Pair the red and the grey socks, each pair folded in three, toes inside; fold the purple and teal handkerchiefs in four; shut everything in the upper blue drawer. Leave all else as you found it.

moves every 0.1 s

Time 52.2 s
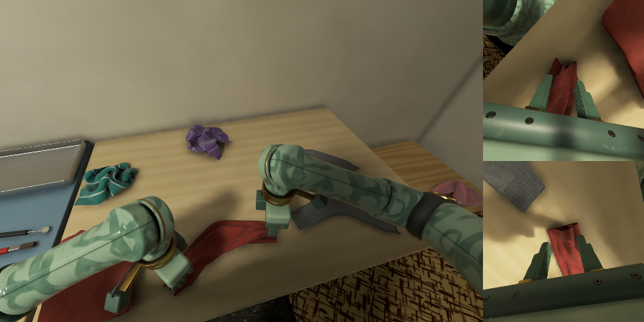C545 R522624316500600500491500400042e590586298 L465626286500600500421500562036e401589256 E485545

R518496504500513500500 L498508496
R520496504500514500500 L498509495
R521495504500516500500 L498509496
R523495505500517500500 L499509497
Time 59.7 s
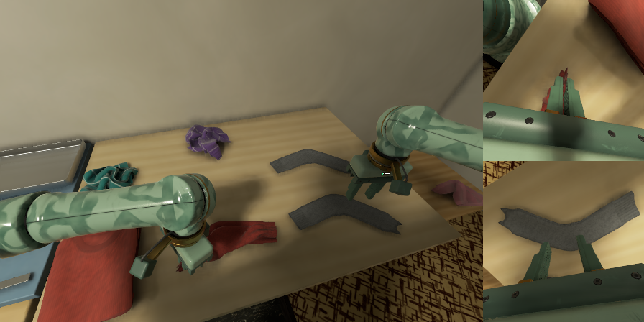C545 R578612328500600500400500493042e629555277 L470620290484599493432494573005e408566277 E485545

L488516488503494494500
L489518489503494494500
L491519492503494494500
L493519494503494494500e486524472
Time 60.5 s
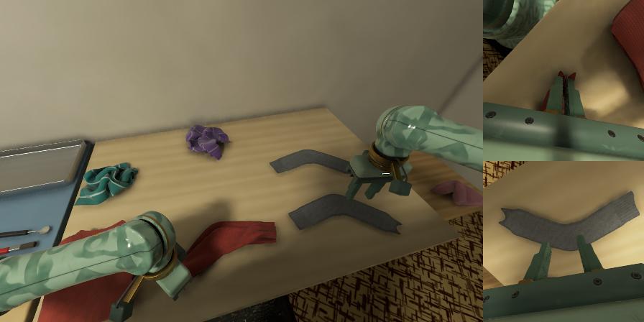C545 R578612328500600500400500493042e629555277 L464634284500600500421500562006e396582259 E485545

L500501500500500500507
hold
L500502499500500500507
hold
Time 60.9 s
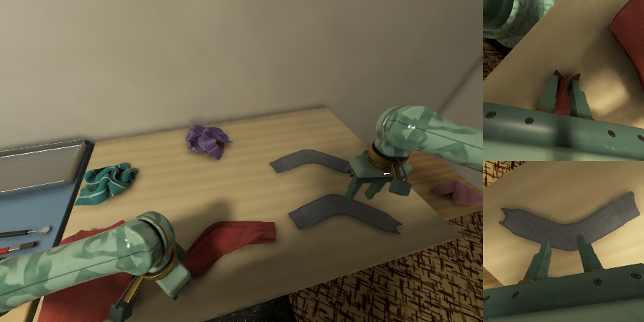C545 R578612328500600500400500493042e629555277 L464634284500600500421500562019e396582258 E485545

L500501499500500501506
hold
L500502500499500500507
hold
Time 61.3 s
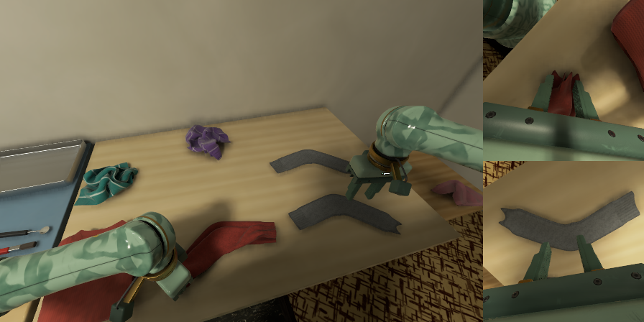C545 R578612328500600500400500493042e629555277 L464634284500600500421500562032e396582259 E485545

L500501499500500500507
hold
L500500500
L500493500
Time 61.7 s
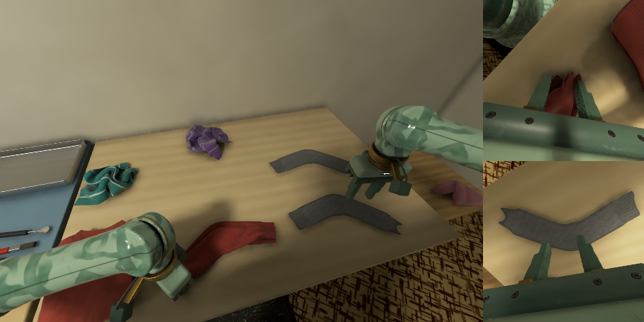C545 R578612328500600500400500493042e629555277 L464634284500600501421500562038e396582259 E485545

L500485500
L500481499
L500482499
L500489500
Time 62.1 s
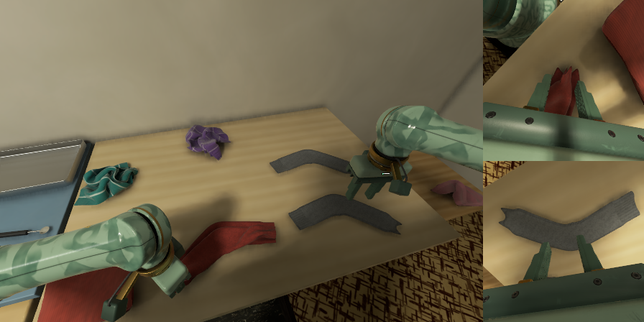C545 R578612328500600500400500493042e629555277 L464627284500600500421500562039e395577262 E485545

L500496500
hold
hold
L500500500500508500500
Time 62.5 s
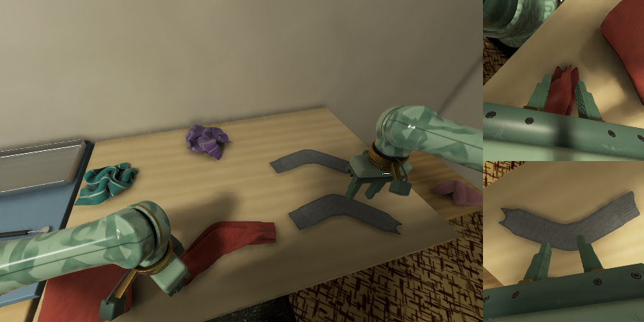C545 R578612328500600500400500493042e629555277 L464626284500600500421500562039e395576262 E485545

L500501500500516500500
L500501500500518500500
L500500501500518500497
L500500501500519500497e502506498
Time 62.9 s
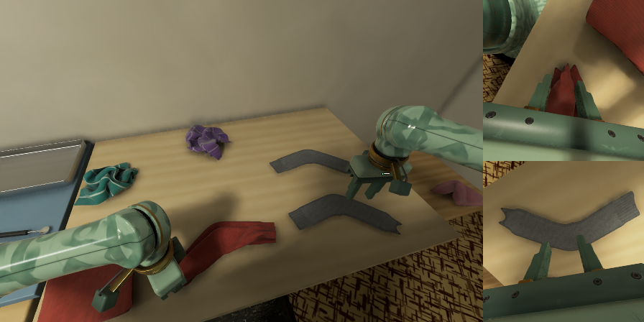C545 R578612328500600500400500493042e629555277 L464626285500600500440500580035e395577262 E485545

L500501500500519500500
L500501500500518500500
L500501501500518500500
L501501501500519500500
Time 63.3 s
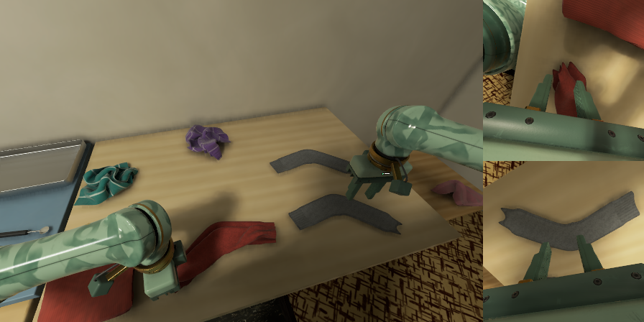C545 R578612328500600500400500493042e629555277 L464627285500600500462500592036e396579261 E485545

L501501500500519500500
L500500500500518500500
L500500500500518500500
L500501500500518500500e502506496
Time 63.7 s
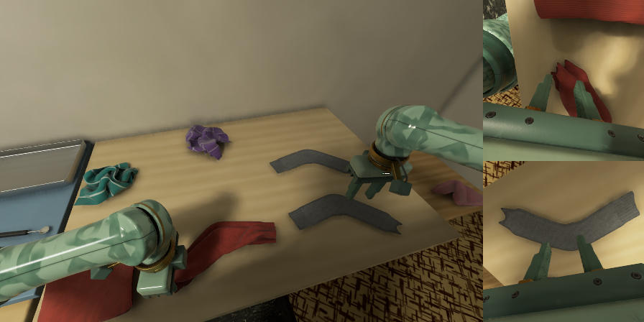C545 R578612328500600500400500493042e629555277 L464627285500600500493500600036e396580261 E485545

L500501500500518500500
L500501501500518500500
L500501501500518500497
L500501500500518500500
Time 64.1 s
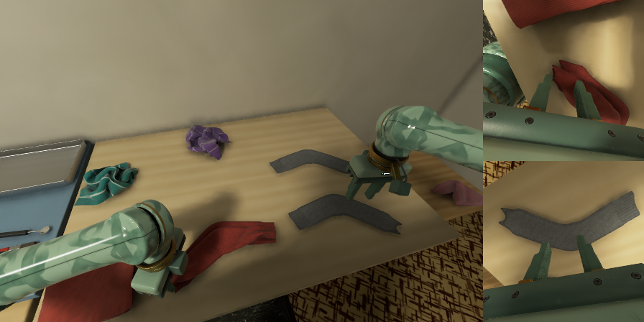C545 R578612328500600500400500493042e629555277 L464628286500600500521500598032e397582260 E485545

L500501500500519500500
L500500500501519499500
L500500501501518499500e502506497
L500501501500518500500
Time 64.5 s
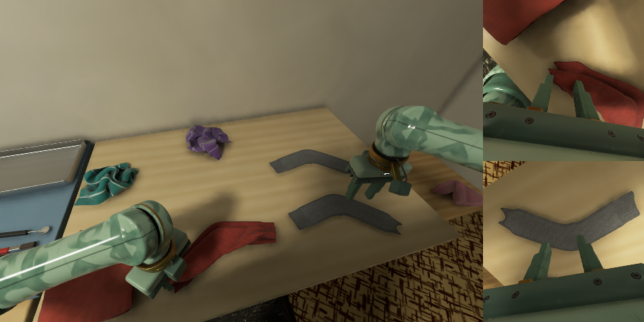C545 R578612328500600500400500493042e629555277 L464628286500600500548499588033e398583259 E485545

L501502500500517500500
L501504500500510500500
L500507499500503500500
L500509499
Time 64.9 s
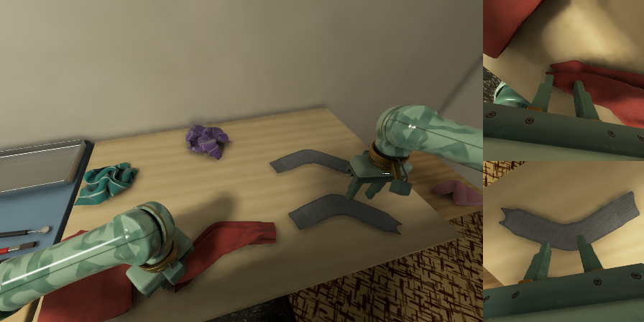C545 R578612328500600500400500493042e629555277 L464630286500600500562500579033e398585258 E485545

L500509500
L500509500
L500508500500500500494
L501505501
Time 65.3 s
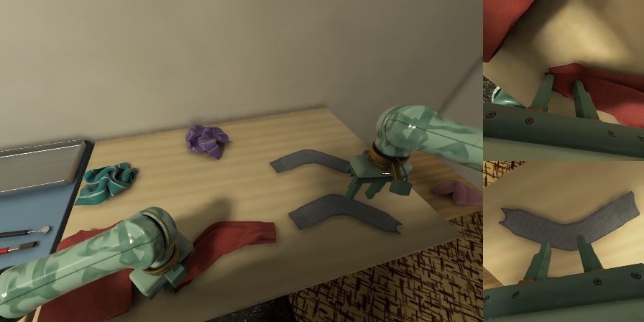C545 R578612328500600501400500493042e629555277 L464633286500600500562500579027e399588256 E485545

L501504501500500500495
L501504501
L501504501500500501495
L501504502
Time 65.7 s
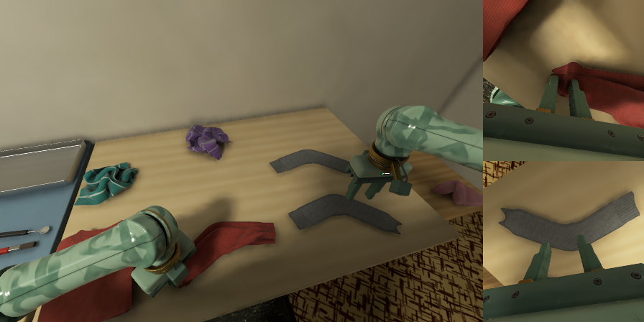C545 R578612328500600500400500493042e629555277 L465633287500600501562499578018e400588257 E485545

L501504501499500500495
L501504502
L501504501500499501496
L501504502
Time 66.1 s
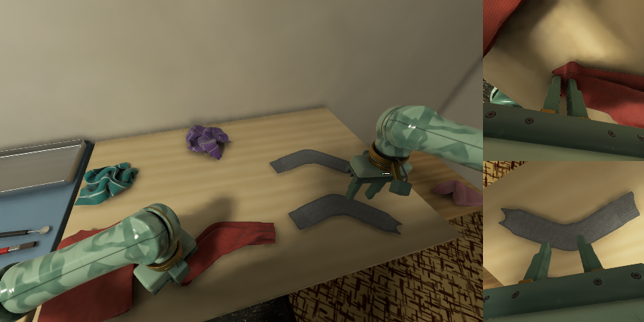C545 R578612328500600501400500493042e629555277 L465633288500600500562500579011e400588257 E485545

L501504502500500500496
L501504502e504505497
L501504502
hold
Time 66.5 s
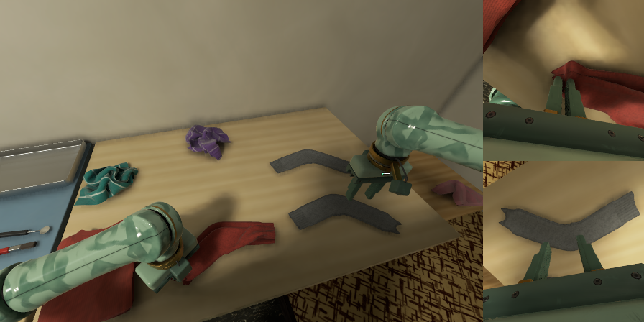C545 R578612328500600501400500493042e629555277 L466634289501600500562500578007e401588258 E485545

hold
hold
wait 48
L502495501498501503500
L503486503497503505500
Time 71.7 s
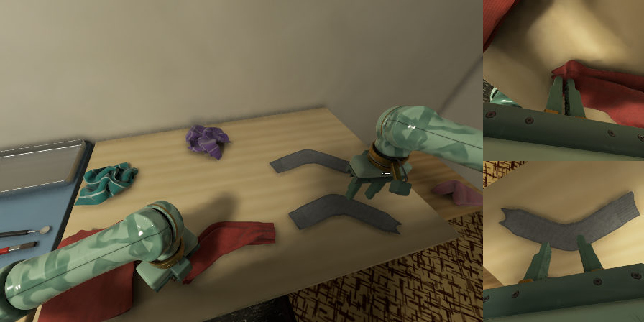C545 R578612328500600501400500493042e629555277 L466632289499600499563502578005e402587260 E485545

L505484505497504505500
L506484505497504504495
L508485506496503504500
L509487508496503505500
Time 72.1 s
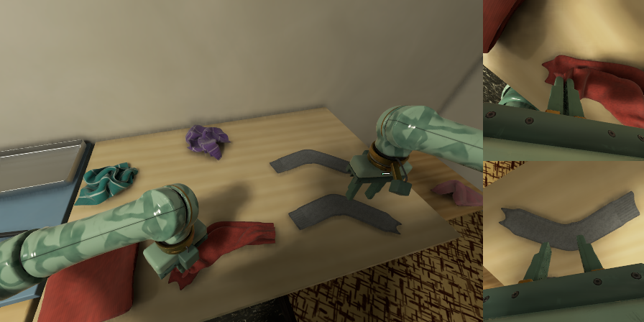C545 R578612328500600501400500493042e629555277 L469626291492600494566510574004e406579269 E485545

L510489509496504505500
L511489510497504505500
L512491510497503504500
L512493510497503504500
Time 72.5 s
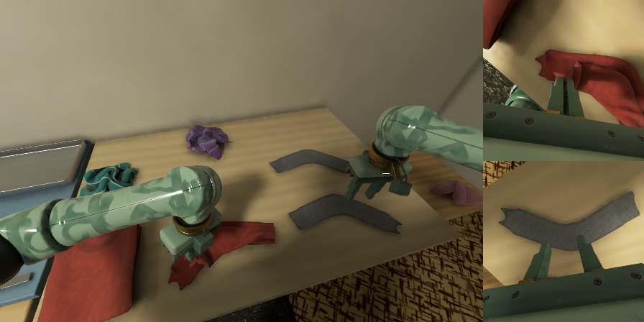C545 R578612328500600501400500493042e629555277 L474621296484598489569519570004e415572278 E485545

L512495510496504505500
L513497511496504505500
L513499511497504504500e525497509
L513500510497504504500
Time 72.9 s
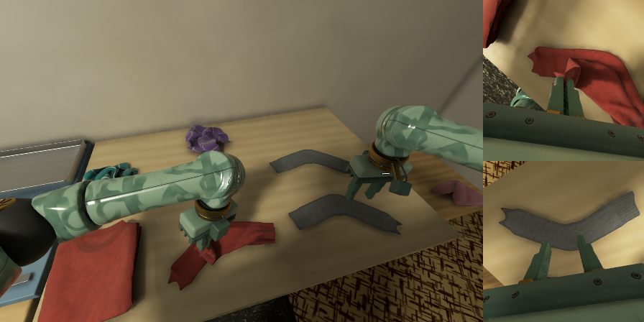C545 R577612328500600500400500493042e629555277 L480620300476596485571528564004e425568283 E485545

L512503510497504504500
L511505510497504504500
L510507508497503504500e523493505
L509508508497503505500
